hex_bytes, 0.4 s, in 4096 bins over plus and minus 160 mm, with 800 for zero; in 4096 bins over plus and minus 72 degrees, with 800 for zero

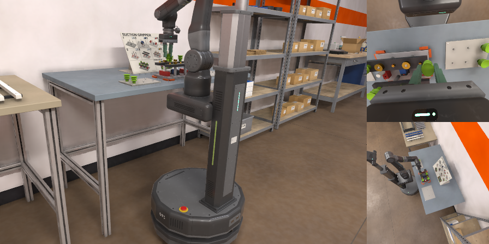R -88 151 1646, -1 100 -1, -72 -1 -70, 30. Base. Camera 1153, 1 33 94, 100 -5 0

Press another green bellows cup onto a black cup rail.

7D24677E1800800800C0F800800800
